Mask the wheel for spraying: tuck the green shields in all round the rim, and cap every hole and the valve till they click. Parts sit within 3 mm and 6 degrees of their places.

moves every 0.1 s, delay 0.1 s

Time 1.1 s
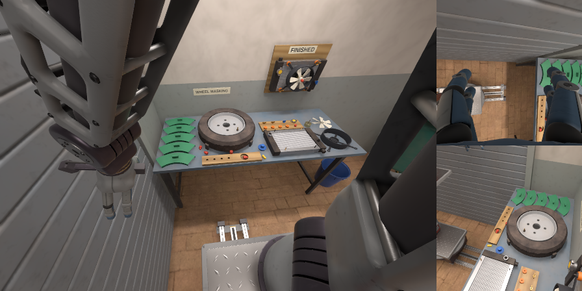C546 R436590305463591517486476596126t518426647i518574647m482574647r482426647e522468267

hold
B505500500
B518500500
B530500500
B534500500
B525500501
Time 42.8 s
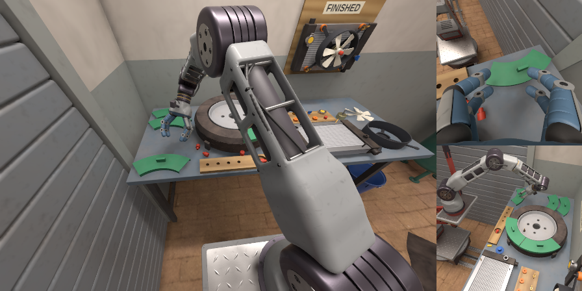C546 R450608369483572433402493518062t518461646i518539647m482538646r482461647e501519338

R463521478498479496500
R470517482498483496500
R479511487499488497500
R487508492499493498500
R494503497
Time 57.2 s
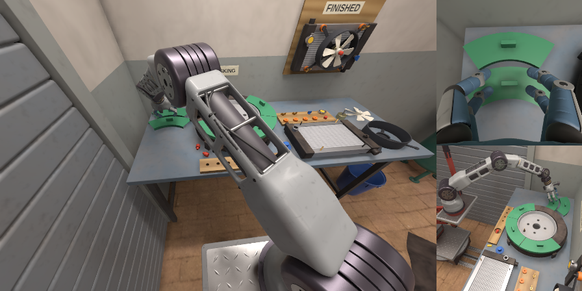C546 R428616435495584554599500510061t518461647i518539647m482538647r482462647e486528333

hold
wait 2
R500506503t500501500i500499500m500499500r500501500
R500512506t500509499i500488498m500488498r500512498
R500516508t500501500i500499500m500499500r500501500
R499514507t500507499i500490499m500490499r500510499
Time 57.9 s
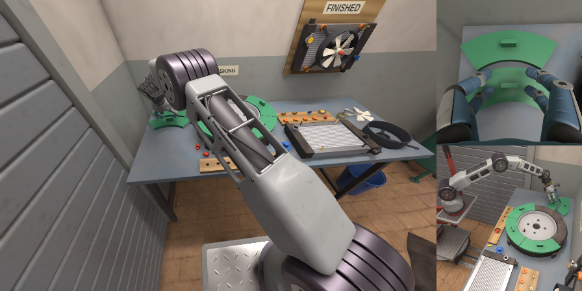C546 R428620437494584554599500511050t518466646i518532646m482532646r482468646e485532334

R499513505t500498501i500504501m500504501r500496501
R500510504
R500506502t500497500
hold
hold
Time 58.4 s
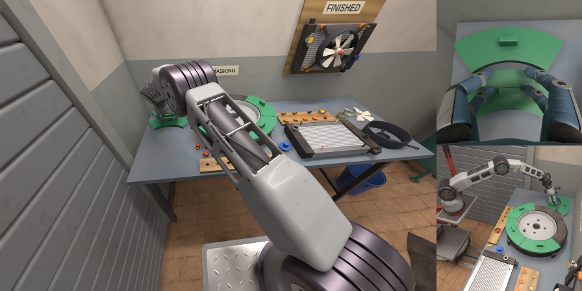C546 R428625439494584554599500511055t518464646i518536647m482536647r482464647e485536336

hold
Rm500491500r500510500
Rm500483501r500517501
Rm500483501r500517501
Rm500482499r500518499
Rm500480497r500520497
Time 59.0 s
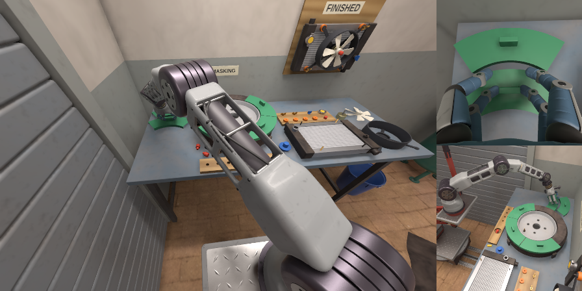C546 R428624439494584554599500511055t518464646i518536647m482526649r482474649e485536336

Rm500479496r500521496
hold
Rm500479495
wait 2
R500493501
R500483501
R500471500
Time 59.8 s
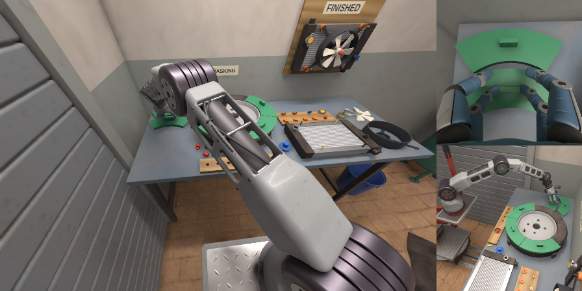C546 R427622439494584554599500511055t518464646i518536647m482525651r482475651e485536336

R501464500500501500500
R505456503499501500500
R512451506
R525457512499501499500
R534469516499501499500
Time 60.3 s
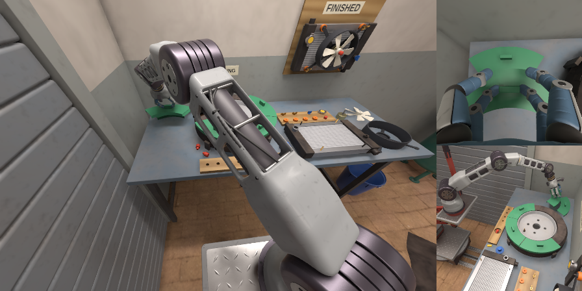C546 R433599442495584554600499509055t518464646i518536647m482525651r482475651e490525334

R536484517
R531492515499500500500
R519498509
hold
R500500500
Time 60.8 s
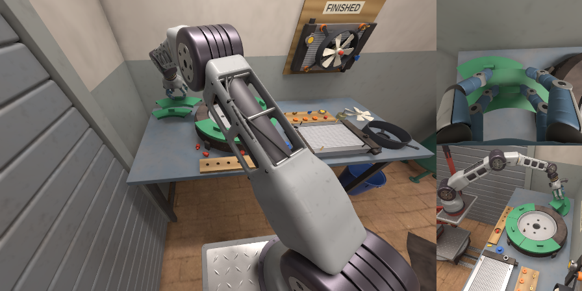C546 R446595447496585552600499509055t518464646i518536647m482525651r482475651e497521336

hold
R502501501
R514500507
R529500514
R542499519
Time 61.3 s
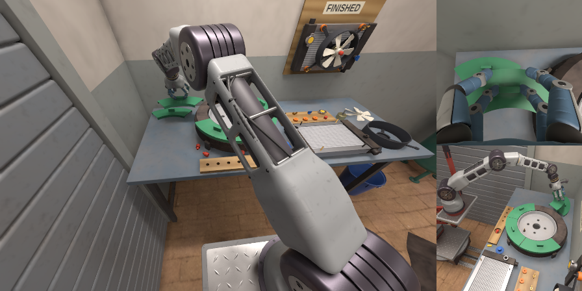C546 R449595449496585552600499509055t518464646i518536647m482525651r482475651e498521337

R549500523
R553499525
R554500526
R554499526
R555500526
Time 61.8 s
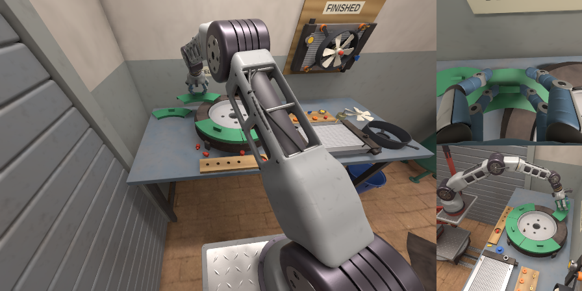C546 R476595462496585552600499509055t518464646i518536647m482525651r482475651e511520343

R555500526501499501500
R555500525
R552500524501499500500
R547500522501499500500
R540500519
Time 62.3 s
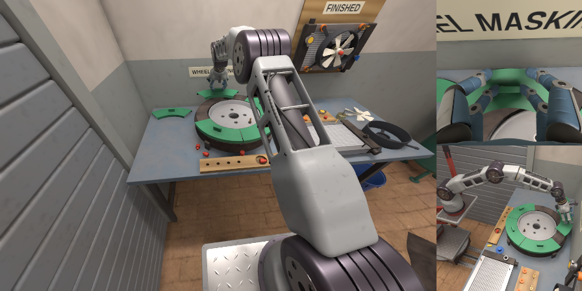C546 R504595475495585553599500510055t518464646i518536647m482525651r482475651e525524350

R532500515501500500500
R522499511501500500500
R515500507
R508499504
hold
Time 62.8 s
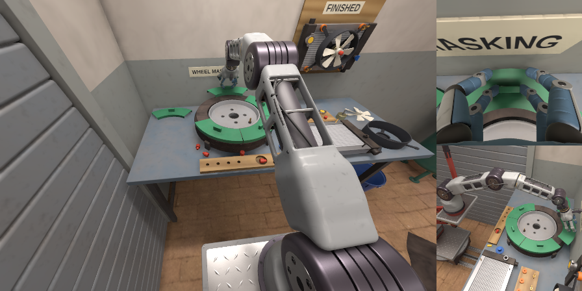C546 R518594481494584554599500511055t518464646i518536647m482525651r482475651e533531354

hold
hold
hold
R501501496
R501502492
R502501490
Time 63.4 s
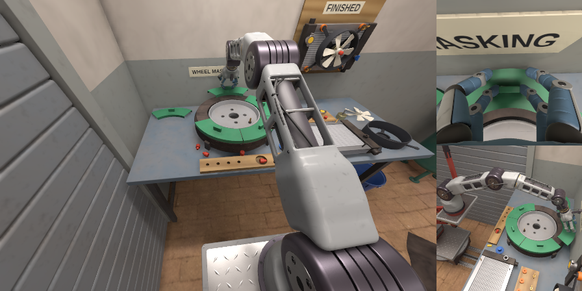C546 R518595480494584554599500511055t518464646i518536647m482525651r482475651e533530354

R502502489
R503502488
R502503488
R502505490
R501509493499499500500
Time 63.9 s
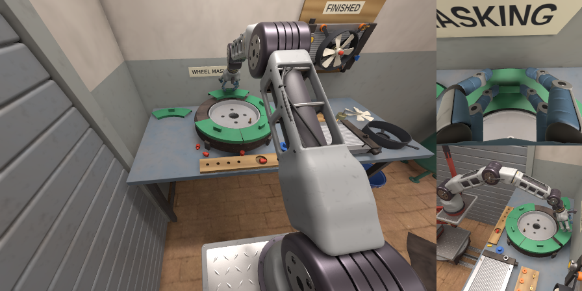C546 R519597474494584554599500511055t518464646i518536647m482525651r482475651e534520349

R501510497
R501511499
R500511500
R500511500
hold
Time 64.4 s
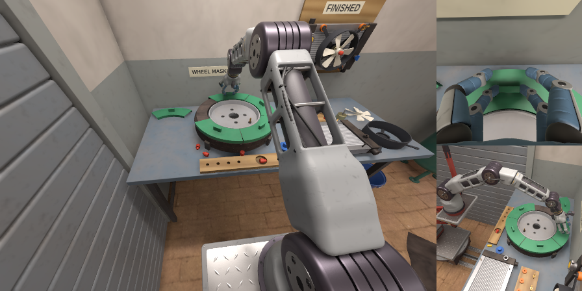C546 R519602473494584554599500511055t518464646i518536647m482525651r482475651e534521350

R500505500
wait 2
Rm500509500r500491500
Rm500513500r500487500
Rm500517499r500483499
Rm500517499r500483499
Rm500512500r500490500
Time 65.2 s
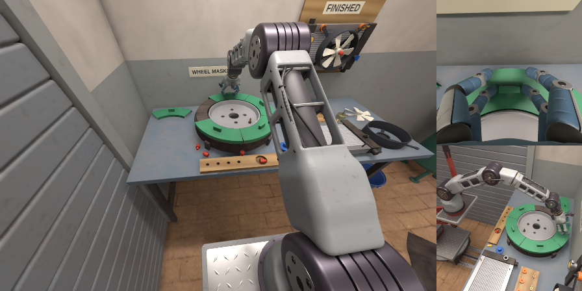C546 R519602473494584554599500511055t518464646i518536647m482536650r482463650e534522350

Rm500502502r500501501
hold
hold
hold
R500503501500500501500
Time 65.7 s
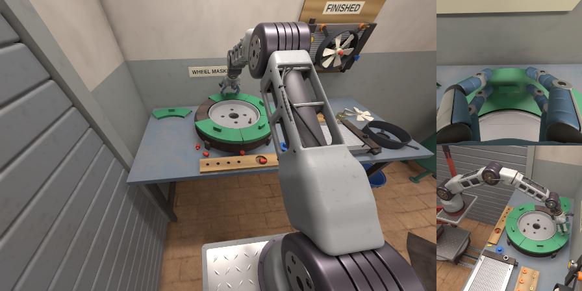C546 R519602473494584554599499511055t518464646i518536647m482541651r482461651e534522350

Rr500501500
Rr500501500
R500501500t500497501i500503500m500498495r500500496
R499493500t500497500m500498493
R497484500t500497500m500498493r500499496
R486481499499500500500m500501498
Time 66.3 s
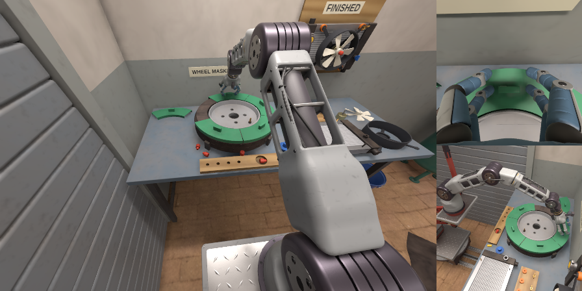C546 R519600473494584554599500511060t518462647i518538647m482538647r482462648e534521349

R472486496497500500500
R454493494494500499500m500501502
R443497493492500499500
R435501492493500499500
R435500491
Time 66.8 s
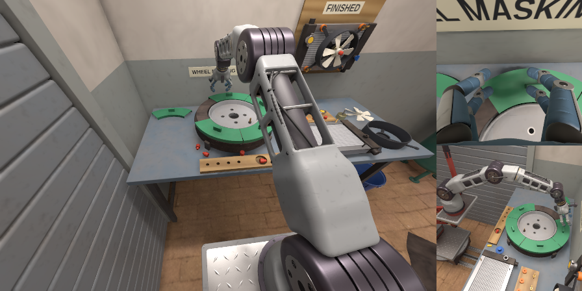C546 R501596471495588547599500511061t518461646i518539647m482539646r482461647e525525350

R435500490502500500500
R435500489506500501500
R435502488510500501500
R436506488513500501500
R437514488514500501500
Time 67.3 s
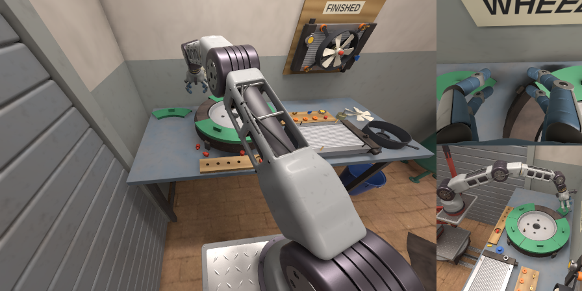C546 R464596465494584553599500511061t518461646i518539647m482539647r482461646e504530345

R440523488513501502500
R445531489512501502500
R452534490512500501500
R459531492511500501500
R467526494509500501500
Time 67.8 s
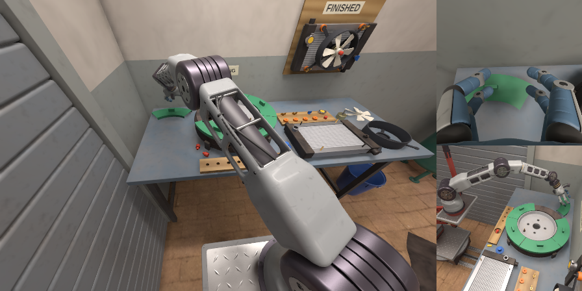C546 R437607460493572569599500510061t518461646i518539647m482539647r482461646e491537341

R477518496506500501500
R485512497504500501500
R493505499
hold
hold
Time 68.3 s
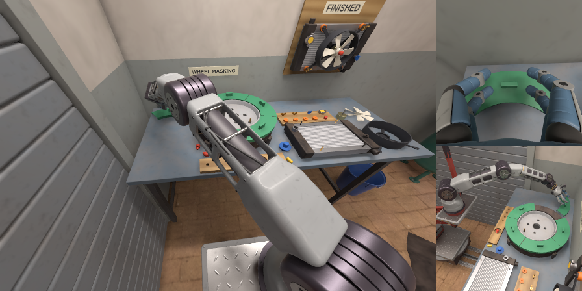C546 R425616458492564576599500510061t518461646i518539647m482539647r482461646e484545339

R500500500
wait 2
R500505504t500503500i500497500m500497500r500503500
R500510508t500509499i500487498m500487498r500513498
R500514510t500501500i500499500m500499500r500501500
R499512509t500506499i500491499m500491499r500509499
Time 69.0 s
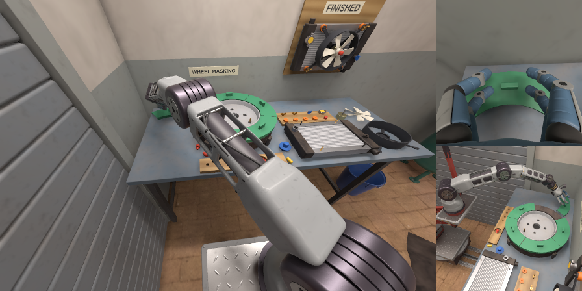C546 R426618460492564576599500510055t518464646i518536647m482536647r482464646e484549340

R499511507t500497501i500505501m500504501r500496501
R500509505i500503500
R500505503r500495501
Rt500499500
hold
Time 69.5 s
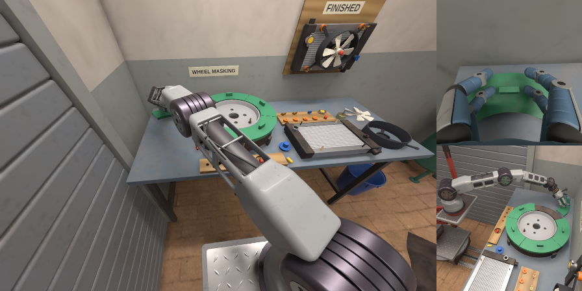C546 R425623463492564576599500510055t518464647i518535647m482535647r482465647e484558342

R500500500
Rm500491500r500509500
Rm500483501r500517501
Rm500483501r500517501
Rm500482499r500518499
Rm500480497r500519497
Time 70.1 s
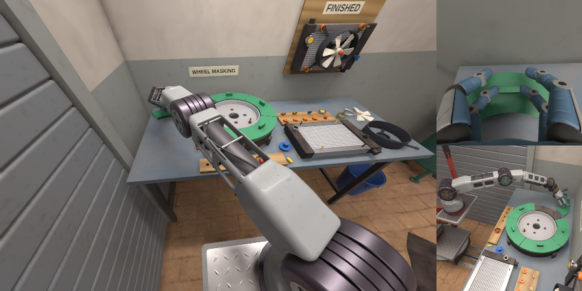C546 R425623463492564576599500510055t518464647i518536646m482526649r482474649e484558342

Rm500479496r500521496
hold
Rr500521495
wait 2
R500492500
R500482501500499500500
R500471501500494500500
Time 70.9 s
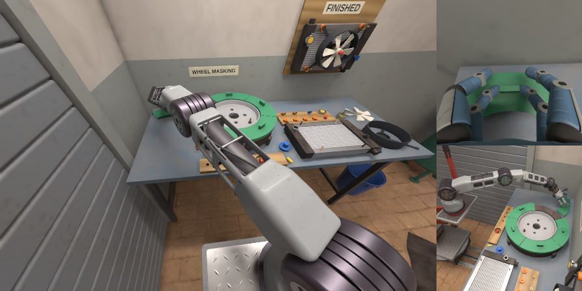C546 R425621463492564576599500510055t518464647i518536646m482525651r482475650e484555342

R500468500500489500500
R501463500500486500500
R501466500499484500500
R502471499499485500500
R503477498499487500500
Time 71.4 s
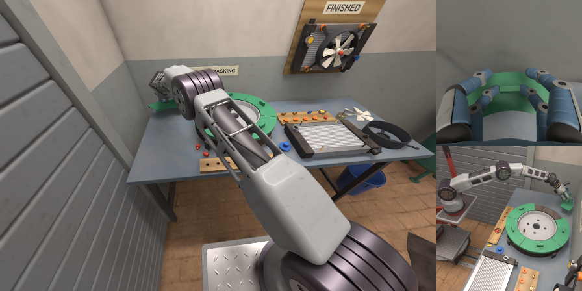C546 R425604463476564573595500532055t518464647i518536646m482525651r482475650e491538341

R504485497499490499500
R504489498499492499500
R503495499499495500500
hold
hold
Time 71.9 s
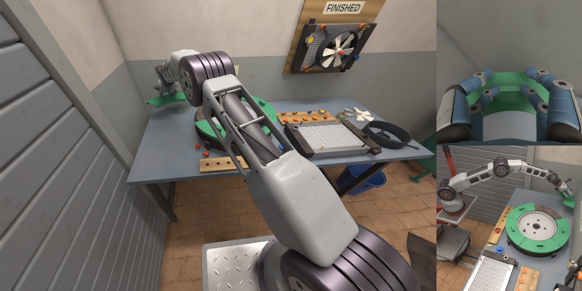C546 R427598462467565568590499544055t518464647i518536646m482525651r482475650e495533342

hold
R502497498499497499500
R506494497498494499500
R511491495497491499500
R514492493496489498500
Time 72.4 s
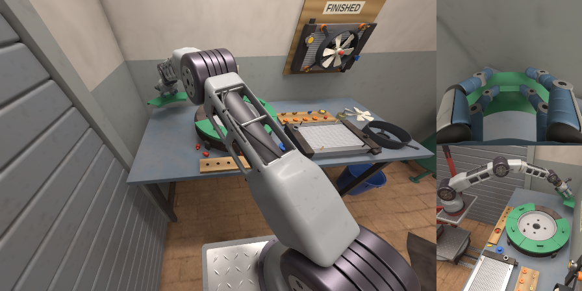C546 R428597462464567565588500548055t518464647i518536646m482525651r482475650e496531342

R520493490494486496500
R525495487493483495500
R531497484494481495500
R534498481495480496500
R534499480497480498500
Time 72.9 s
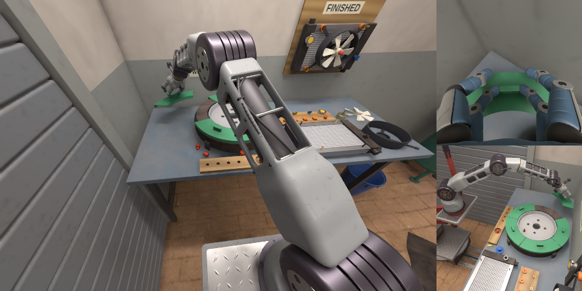C546 R439594455455575548572500569055t518464647i518536646m482525651r482475650e506523342

R533500481499480500500
R532500482502482502500
R532500483503483504500
R530499484503484506500
R528500485503485508500
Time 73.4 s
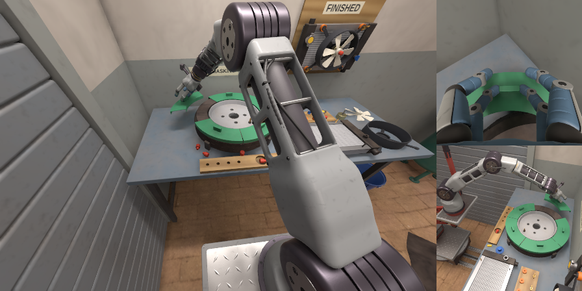C546 R457594444439574529543499590055t518464647i518536646m482525651r482475650e522512342

R525500486502487508500
R523500488502488507500
R518500491502490505500
R513500493501493504500
R506500496500496502500
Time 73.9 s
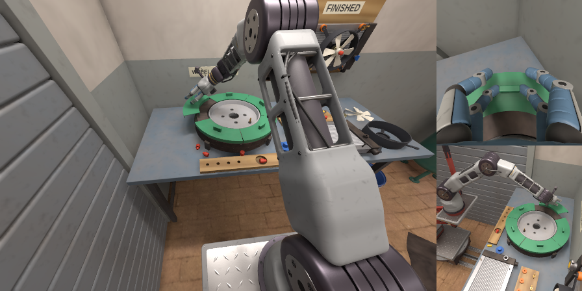C546 R468594438427565519525500597055t518464647i518536646m482525651r482475650e530511343

R503500499
hold
hold
hold
R507500499
R515501498500501500500
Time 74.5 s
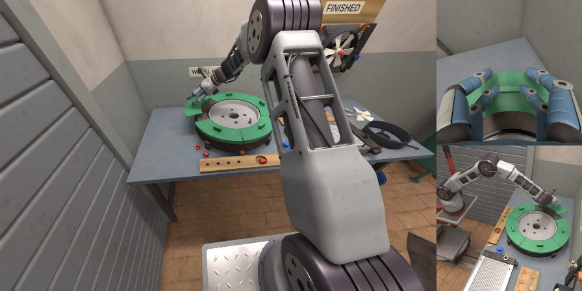C546 R470594436425564516521500598055t518464647i518536646m482525651r482475650e532511343

R519500498
R518501497500501499500
R515504498
R510507498
R505511499
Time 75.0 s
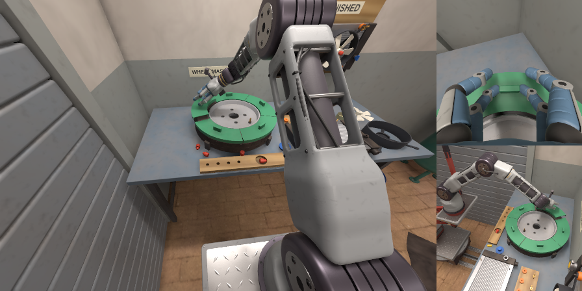C546 R478596435426564517522500597055t518464647i518536646m482525651r482475650e535509342

R502511500
R500512501
R500510500
R500506500
hold
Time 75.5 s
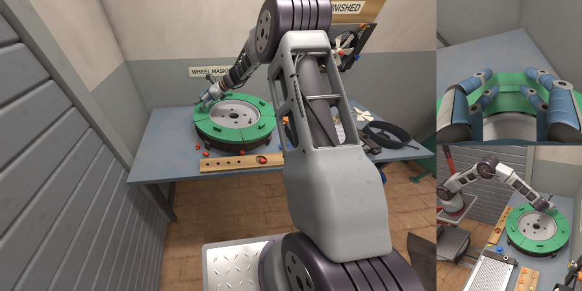C546 R479601435426564517522500597055t518464647i518536646m482525651r482475650e536511344

R500500500
hold
Rm500504500r500496500
Rm500511500r500489500
Rm500515500r500485500
Rm500512499r500488499
Rm500502498r500498498
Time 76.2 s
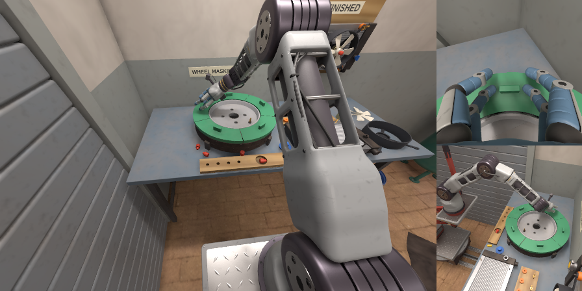C546 R479601435426565517522500597055t518464647i518536646m482536651r482464651e535512344

Rm500496497r500504497
Rm500495497r500506497
Rm500497498
Rr500501499
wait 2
R500492500500501500500t500498500i500502500m500505499r500495499
R501483501500502500500t500497500i500503500m500506499r500494499
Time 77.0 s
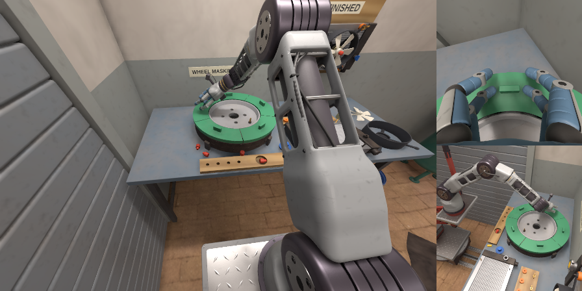C546 R479601435426565517522500597055t518464647i518536646m482533647r482467647e536511343

R506477505500506499500r500494500
R512477511499511497500m500503500
R520473518498519495500
R526473524497525494500
R532477528497528494500
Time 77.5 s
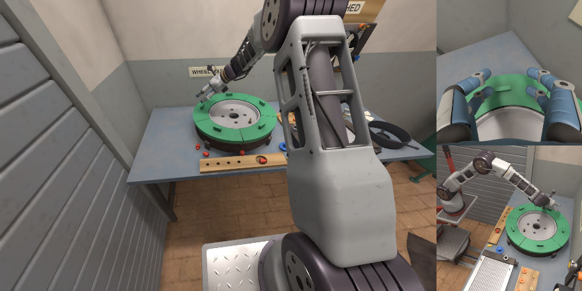C546 R485588441434568531542500591061t518461647i518538646m482539646r482461647e537502337

R534484531496528494500
R534491531496527495500
R532496530496525496500
R531500528496523496500
R529502526496522496500
